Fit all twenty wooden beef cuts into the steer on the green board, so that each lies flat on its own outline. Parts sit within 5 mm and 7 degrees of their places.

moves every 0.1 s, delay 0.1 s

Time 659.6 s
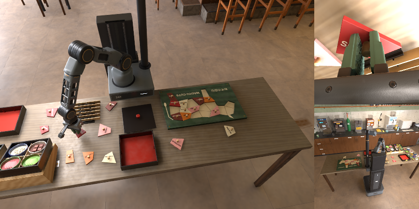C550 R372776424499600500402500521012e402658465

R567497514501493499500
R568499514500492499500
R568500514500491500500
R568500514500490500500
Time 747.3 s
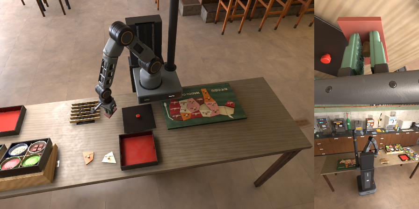C550 R418767450499600500414499551012e451645479

R542501446499497499500
R546501450499496500500
R550501454499496500500
R553501457500496499500
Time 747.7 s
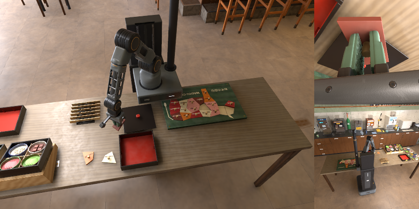C550 R435768428499600500412499547012e460647468

R557501462500495499500
R559501467500495499500
R562501472499495500500
R564501476499494500500
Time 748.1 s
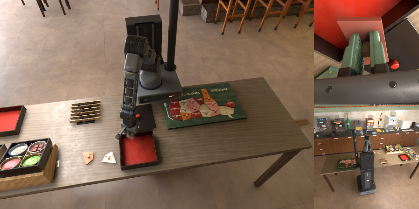C550 R459768411500600501409499541012e471649460

R565501480500494499500
R566501484500494499500
R567501490500493499500
R568501495500493500500
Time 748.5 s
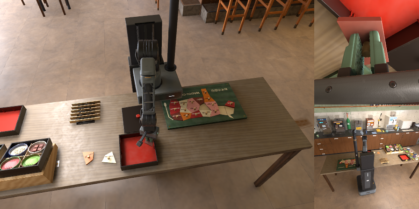C550 R486768402499600500406499533012e485652455

R568501500500493500500
R568501504500493499500
R568501508500494499500
R567501513500494499500
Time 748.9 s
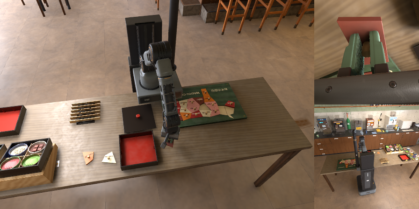C550 R515767402499600500403499524012e499654455

R566501517500494499500
R565501521500495499500
R563501526500495500500
R562501529500495500500
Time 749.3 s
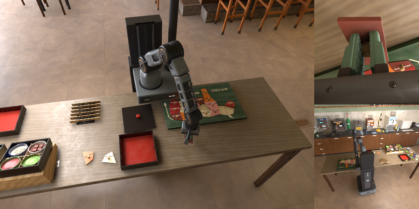C550 R543768408500600500401500516012e512657458

R559501533500496499500
R557501537500496499500
R555501541500496500500
R553501543500497500500
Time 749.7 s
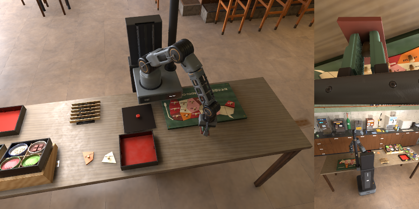C550 R568768422500600500400500509012e525659465

R549501546500497499500
R546501549501497499500
R544501552501497500500
R541502554
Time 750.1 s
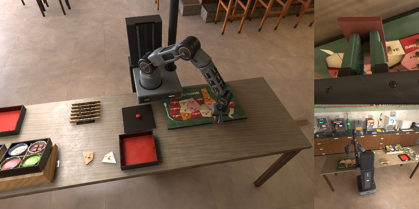C550 R589768441500600500400500505012e535662475

R535507553500499500500
R529514549500499499500
R521523537
R513531525500499499500
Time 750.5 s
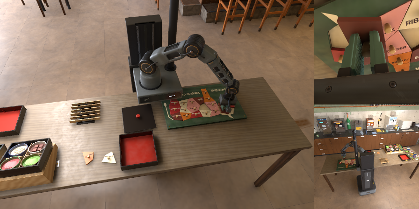C550 R605771463499600500400499502012e544666485

R506531513
R502524505
R500514501
hold
